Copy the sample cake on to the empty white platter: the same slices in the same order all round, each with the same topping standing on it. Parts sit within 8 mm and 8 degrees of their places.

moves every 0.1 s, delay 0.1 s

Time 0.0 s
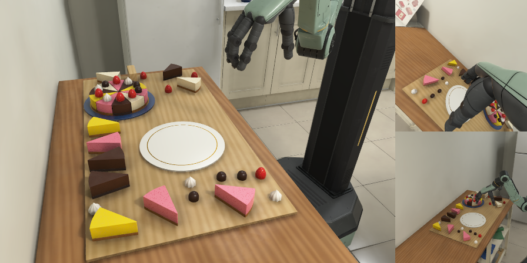C533 R539570430500600500411500455115t519487648i527625649m505626650r484626645e589580494

hold
B504500498
B513500492
B526500484
B538499477
R494503499 B546499472
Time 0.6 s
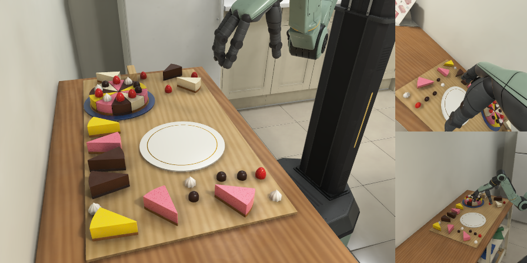C533 R524570431499600500409499459115t519487648i527625649m505626650r484626645e576580492

B551499470
B552498468
B550498469
B545499474
B537499480
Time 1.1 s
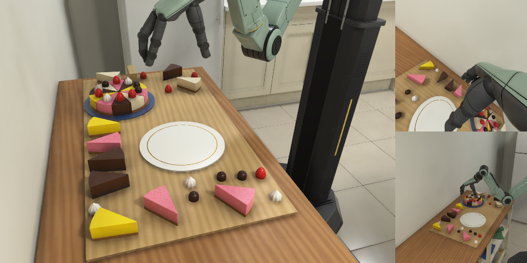C533 R482570435500600500405500469115t519487648i527625649m505626650r484626645e542580490

B525499485
R504498500 B512500493
hold
hold
hold
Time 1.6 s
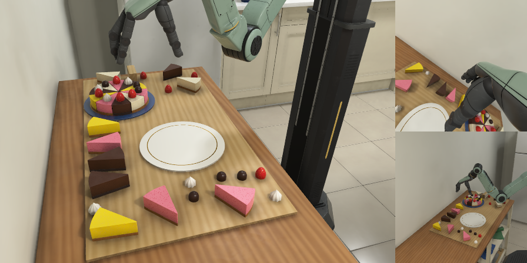C533 R473570436500600500404500472115t519487648i527625649m505626650r484626645e534580489

R498501500
hold
hold
hold
hold
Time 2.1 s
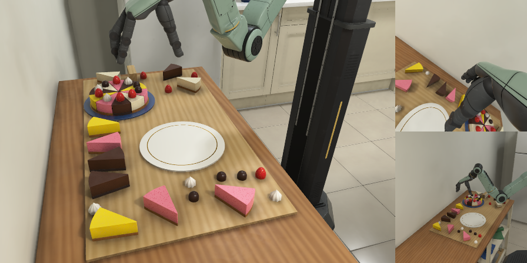C533 R473570436500600500404500472115t519487648i527625649m505626650r484626645e534580490

hold
hold
Ri499500500m500497500
Ri497500500m500477497r500485501
Ri495500500m501444479r500454492
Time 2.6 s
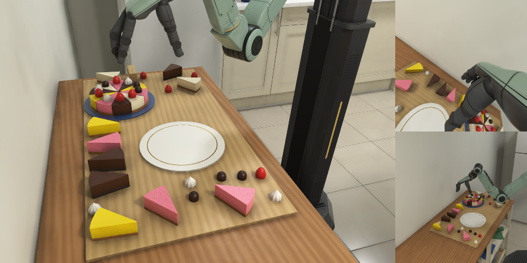C533 R473570436500600500404500472115t519487648i526625649m505620650r484623646e534580490

Ri494500499m502434451r502427462
Rm502453446r503439441
Ri497502499m502481461r503469447
hold
Rr500499491
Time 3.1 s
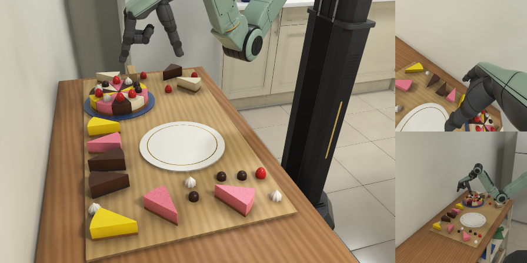C533 R473570436500600500404500472082t520487647i520624649m508553591r487548585e534580490

Rt500501500i500499500r500501495
R501507493500498500500t500504501i500494501m500500499r500501496
R503516484500496500500t500507501i500491501
R504527474500495500500t500509501i500490501
R505536466500493500500t500511500i500490500
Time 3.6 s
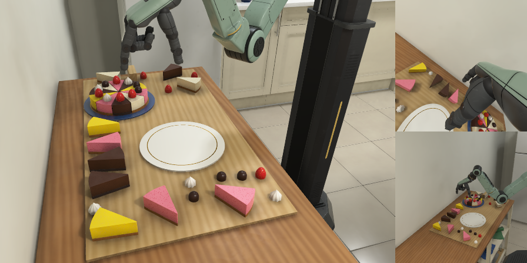C533 R474577429500600500406500467071t520494649i520615650m508552590r487549580e537582489

R506542462500491500500t500511500i500490500
R507544460499491500500t500511500i500489500
R507545460499491501500t500511500i500489500
R507545460499491501500t500511500i500489500
R506544460498491500500t500511500i500495500
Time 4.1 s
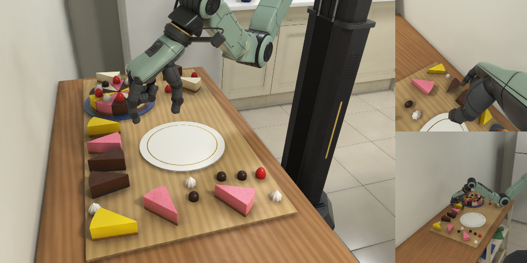C533 R477601408500600502412501452045t520511649i520598650m508552590r487549580e543585488

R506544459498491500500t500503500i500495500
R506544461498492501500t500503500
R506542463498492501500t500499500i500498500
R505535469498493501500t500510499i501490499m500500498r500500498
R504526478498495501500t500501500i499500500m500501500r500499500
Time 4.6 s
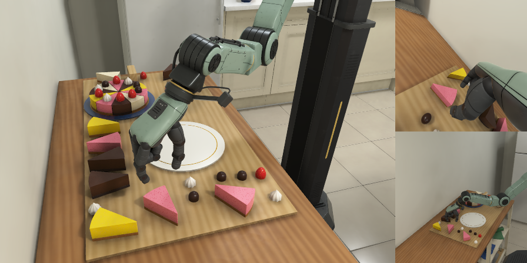C533 R480624387501600501421501439036t520517649i520592650m508552589r487549579e544580482

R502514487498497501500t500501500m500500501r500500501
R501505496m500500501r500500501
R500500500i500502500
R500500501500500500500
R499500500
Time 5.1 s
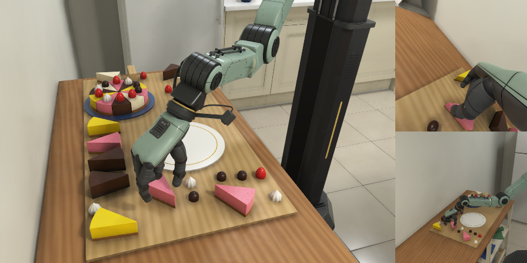C533 R481628384500600500423500437036t520518649i519594650m508553590r487548580e545578481

hold
hold
R498496509500499500500
R495493521500498500500
R493497528499497500500
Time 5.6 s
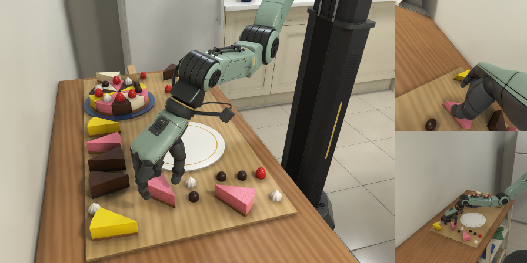C533 R480626388500600500424500435036t520518649i519594650m508553590r487548580e544582484

R492504529500497500500
R494506520
R498503507500499499500
R500501500
hold
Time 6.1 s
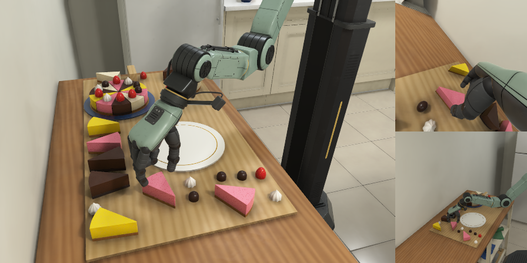C533 R478628396500600499426500433036t520518649i519594650m508553590r487548580e544587490

Rt500501500
R500507501t500505500i500496500
R500517501i500495500
R500520500t500505500i500495500
R500516500500500501500t500504500i500495500
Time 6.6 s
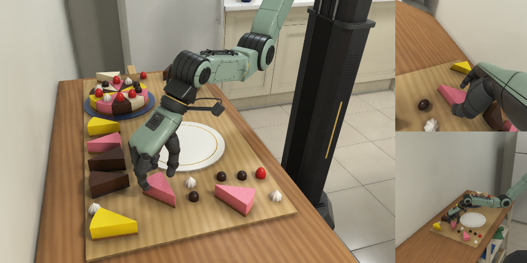C533 R478633396501600500426500433029t520523649i519590650m508552589r487548580e544588491

R501511500t500504500i500495500
R501507500
R500503500t499504500i500495500
Rt499504500i500495500
R500501501t499500500i500499500
Rt500503499i500497499m500500499r500500499
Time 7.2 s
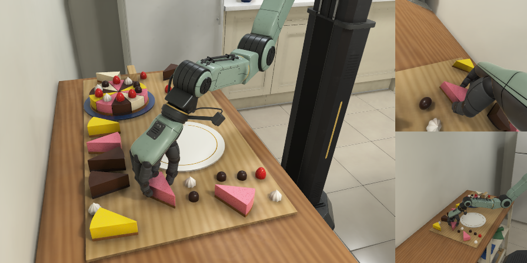C533 R478637396500600500426500433023t519527649i520585650m508552589r487548580e545589491

Rt501504499i501496499m500500496r500500496
Rt501506499i501494499
R500500500m500500496r500500496
Rm500500496r500500497
Rm500500496r500500497
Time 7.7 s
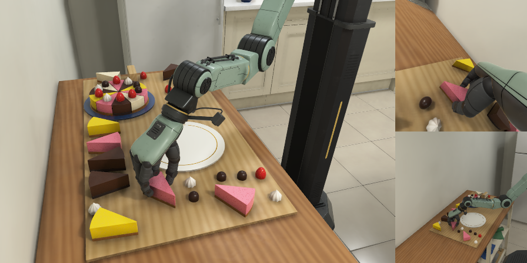C533 R478637397500600500426500433021t520528649i520584650m508552585r487548575e545589491

Rm500500496r500501497
R500497500
R500494500
R500489500
R500484500
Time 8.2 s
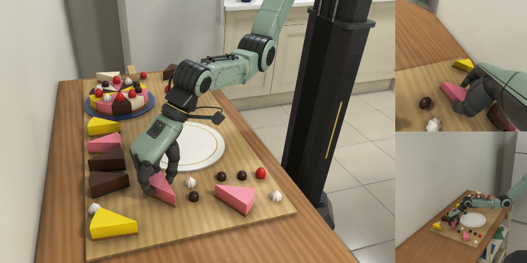C533 R478635396500600500426500433021t520528649i520583650m508553580r487549572e545589491

R500481500
R500482500
R500489500
R500495500
hold
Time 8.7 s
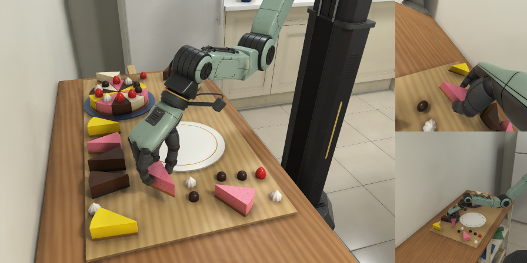C533 R478628396500600500426500433020t520528648i520583650m508553580r487549572e544588490

hold
R500492511500501500500
R501486525500502500500
R502488540500503500500
R502492551501503499500
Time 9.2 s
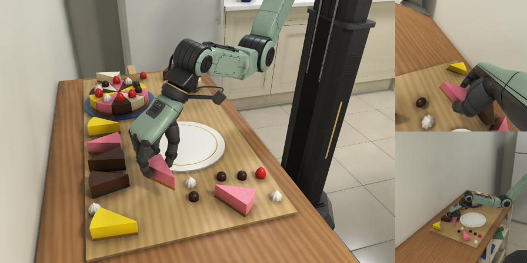C533 R478624403499600499424499434020t520529648i520583650m508553580r487549572e546593496

R502496559501503499500
R503500563501504499500
R503504564501504499500
R503507564501504500500
R503511563501504500500
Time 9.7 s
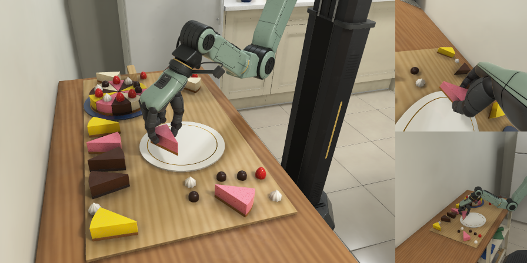C533 R479623436500600499420499440020t520529648i520583650m508552580r487549572e553607517

R503514561502504499500
R502517549502503499500
R501518534501502499500
R501517518
R501515507501501500500
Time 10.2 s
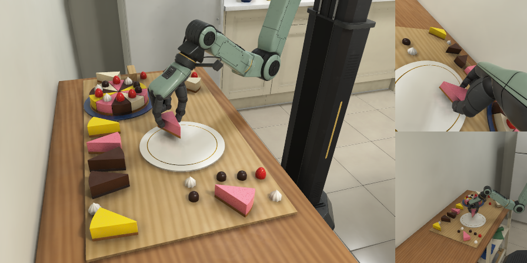C533 R480632462500600500417500444020t520529648i520583650m508552580r487549572e562614532

R500509501
R500503500
hold
hold
R500501500t500503500i500498500
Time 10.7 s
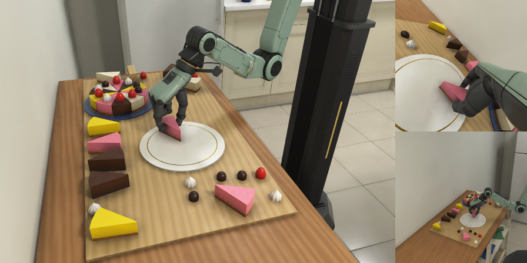C533 R480635463500600500417500445020t520529648i520583650m508552580r487549572e563614533

Rt500501500i500499500
Rt500499500i500501500
hold
R500499500t500499500i500501500
R500496500t500498500i500502500
R500484500t500496500i500505500
R500474502t500492500i500508500m500500504r500499503
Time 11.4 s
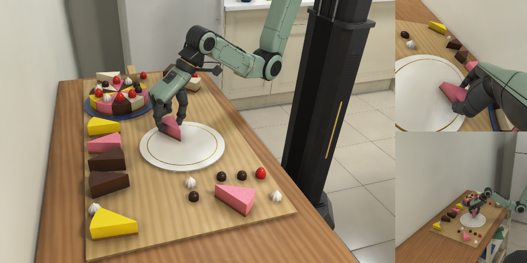C533 R480632463500600500417500445024t520526649i520586650m508552580r487549572e562614532

R499473510499503499500i500508500m500500506r500499505
R499480523498507499500m500500507r500499506
R498485541497512498500m500500505r500500505
R498489557496517497500i499501500m500500503
R497492564495519498500m500500502
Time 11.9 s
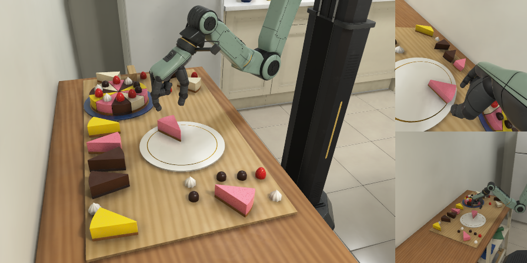C533 R480621480502600495408500461035t520519649i520594650m508552588r487548579e563615537

R497495567495520498500
R498498568495520498500
R498499567495520499500
R498500567496521499500
R498501568496521499500
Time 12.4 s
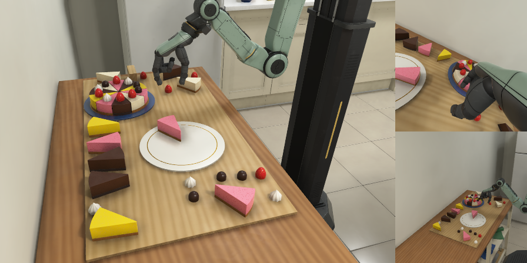C533 R478620516500598483400500498035t520519649i519594650m508552589r487549579e573618548

R497503568495520500500
R497504567495520501500
R499505567496521501500
R499506567496521502500
R499509566496520502500
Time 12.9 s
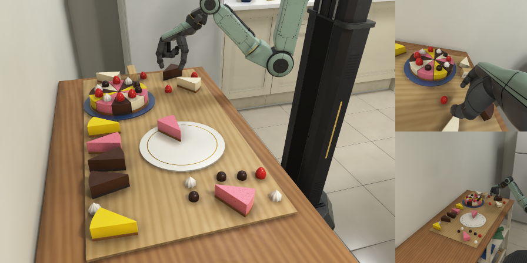C533 R477621552490596473406500535035t520519649i519594650m508552589r487549579e581619552

R498511562497519502500
R498513548498516502500
R499514533499511502500
R500509517
R500504505501502500500
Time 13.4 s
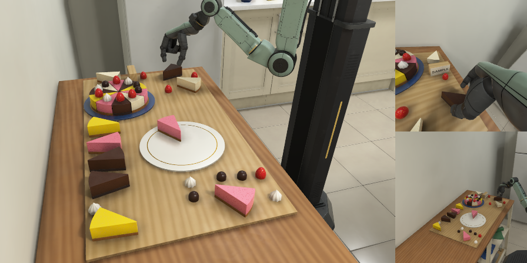C533 R476627575481594471417500556035t520519649i519594650m508552589r487549579e584619552

hold
hold
R501510500t499502500i500498500
R502519499500501500500t499505500i500495500
R501519499
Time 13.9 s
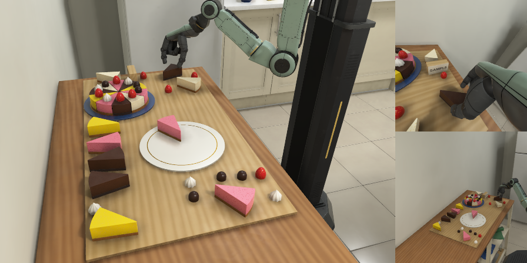C533 R476632575481594472418500557033t519520649i519592650m508552589r487549579e586619551

R500515500t500504500i500495500
R500510500t500504500i500495500
R500506500t500504500i500495500
R501503500t500504500i500495500
Rt500499500i500495500
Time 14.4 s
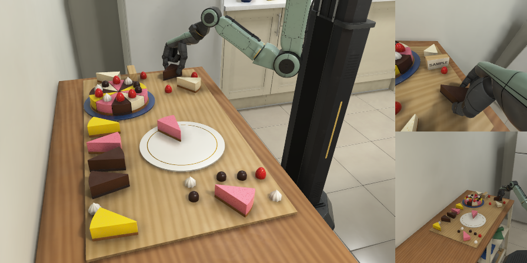C533 R476637575481594472418500558024t519526649i519586650m508552589r487549579e589619550

Rt500501500i500498500
Rt500504499i500496499m500500498r500500498
Rm500500496r500500496
Rt501506499i501496499
Rm500500496r500500496
Ri500496499m500500496
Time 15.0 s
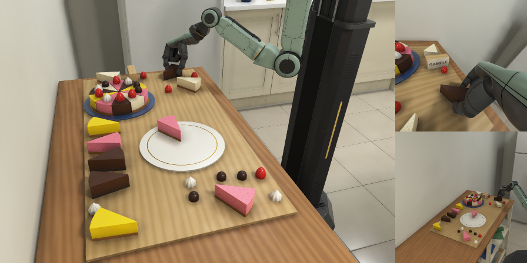C533 R477637575481594472418500558022t519527648i520584650m508552586r487549576e589619550

Rr500501497
R499499500t500505499m500500497
R500496500i500496500r500501498
R500493500
R500487500
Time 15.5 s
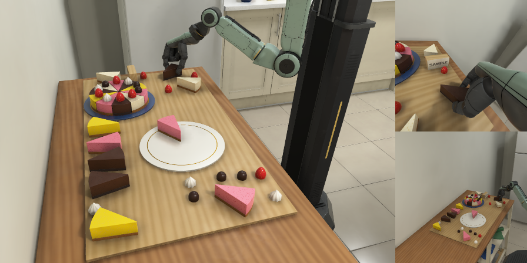C533 R476636575481594472418500558021t519528648i520584650m508552581r487550572e588619550

R500483500i501495499m500501499
R500482500
R500484500
R500491500500500500500
hold
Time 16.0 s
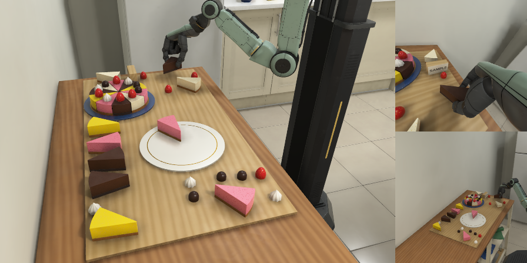C533 R476628575480594472418500558021t519528648i520583650m508553580r487550572e585619551

hold
R502492489
R505484476
R508482464
R510484455500501500500
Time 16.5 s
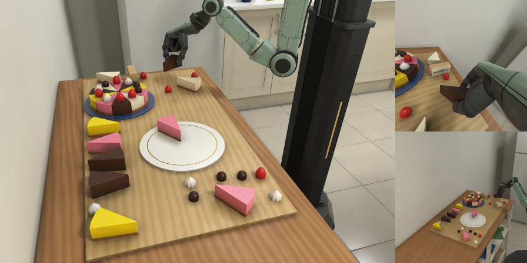C533 R478623568480594473419500558021t519528648i520583650m508553580r487550572e586619551

R511488452
R510492454
R509495456499500499500
R509496456499501499500
R509497456
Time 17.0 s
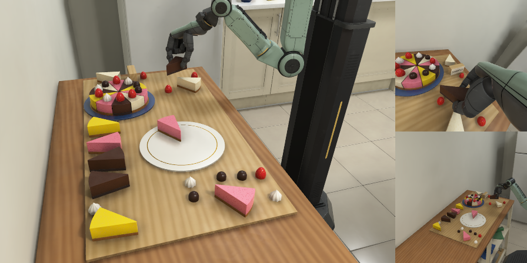C533 R483618543480594474420499560021t519528648i520583650m508553580r487550572e589619552

R510498456499500500500t501505500
R509499457
R509499457499500500500
R509500455
R510500452499500499500
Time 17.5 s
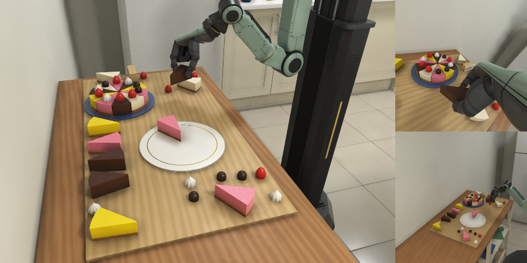C533 R489617519478594474421499561020t520529649i520583650m508553580r487550572e586619551

R510500449i500495499
R511501446499501499500
R512503443
R512504440
R512506441500500499500
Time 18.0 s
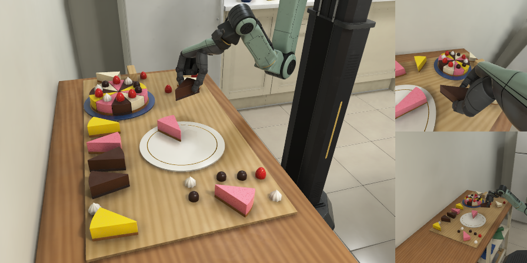C533 R495618489478594474422499562020t520529649i520583650m508553580r487550572e577618539

R512508444499501499500
R511510450
R507513466
R503518482
R501525493
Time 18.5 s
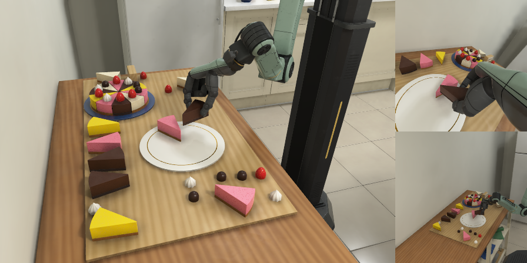C533 R501624464478594474423499563020t520529649i520582650m508553580r487550572e574615528

R500527499
R500522501500500500500
R500514501
hold
R500501500
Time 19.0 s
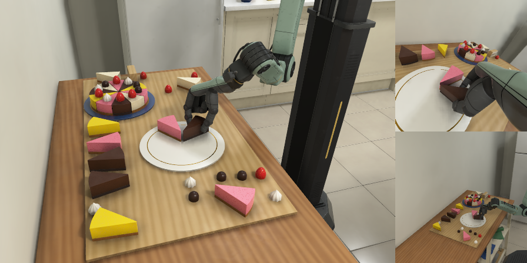C533 R501635463478594474423500563020t520529649i520582650m508553580r487550572e576616532

hold
hold
R500502500t500503500i500497500
Rt500501500i500499500
Rt500499500i500501500
hold
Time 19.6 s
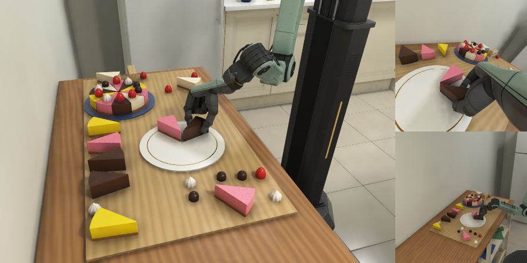C533 R501635463478594474423500563022t520528649i520584650m508553580r487550572e576616532

R500500500t500499500i500501500
R500495500t500499500i500501500
R500484500t500496500i500503500
R499475501500500501500t500492500i500508500m500499503r500499503
R494474507501502502500t500492500i500509500m500499506r500499505
R487478514501505502500i500506500m500500507r500499506
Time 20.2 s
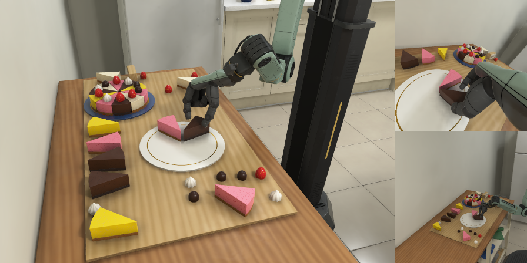C533 R500626464476594475423498564032t520521649i520591650m508552583r487549574e574616529

R475482526502509501500m500500506r500500505
R465484537503513501500r500500503
R459485542503514502500m499500502r500500502
R457486543503515502500
R457487544503516501500m500500501
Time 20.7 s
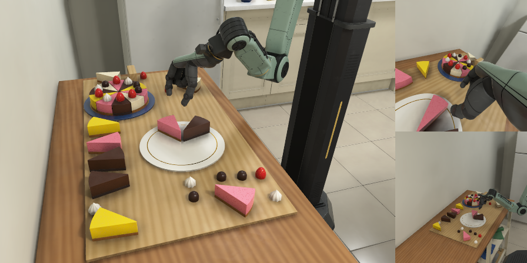C533 R481617484470594484440494580035t520518649i520593650m508553589r487549579e565614526

R456488545503516501500m500500501
R455490545502515501500
R456491545501515501500
R456493546501516500500
R456496547501516499500
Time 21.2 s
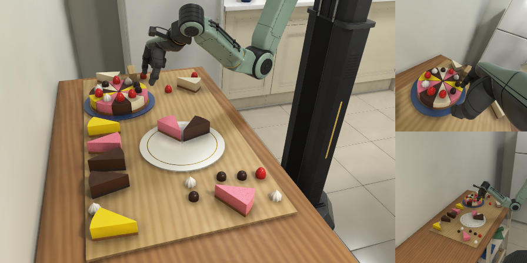C533 R456612509467594496465492593036t520518649i520593650m508553590r487549580e549608525

R456499548500516498500
R456501549500516497500t499500500
R457502549499516496500
R458504548498516495500
R463506544498514494500
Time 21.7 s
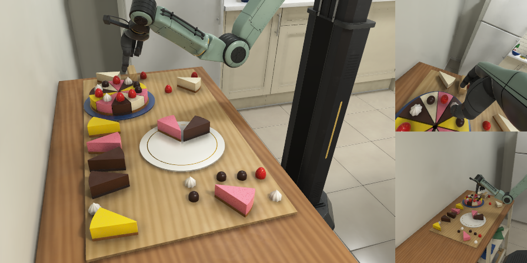C533 R433613536475597503495495600036t519518649i520593650m508553590r487549580e526597530

R468508538498512494500
R473514531498510494500
R477519526498508493500
R481520520498506493500
R485517515498505493500
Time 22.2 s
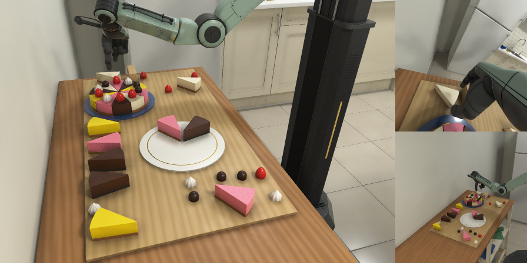C533 R419621552489599503512499599036t519518649i520593650m508553590r487549580e508582536

R488515513498504493500
R491512509498502494500
R495508505499501495500
R498504501
R499501500
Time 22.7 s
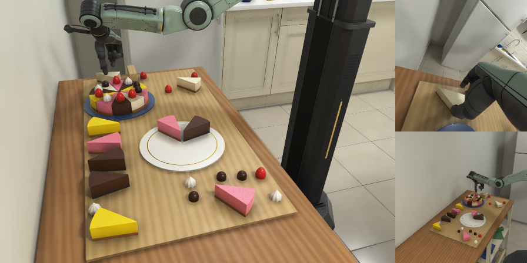C533 R415627557500600501516499599036t519518649i520593650m508553590r487549580e499570538

hold
hold
R501510499t500502500i499498500
R501519499t500505500i499495500
R501519499t500505500i500495500
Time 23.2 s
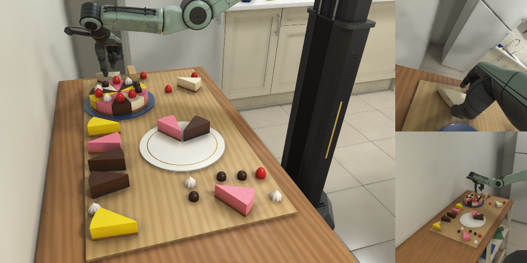C533 R416632556500600501516499599033t519520649i519592650m508552590r487549580e500571538

R500514499t500505500i500495500
R500510499t500505500i500495500
R500506500i500495500
Rt500504500i500495500
Rt500505500i500495500
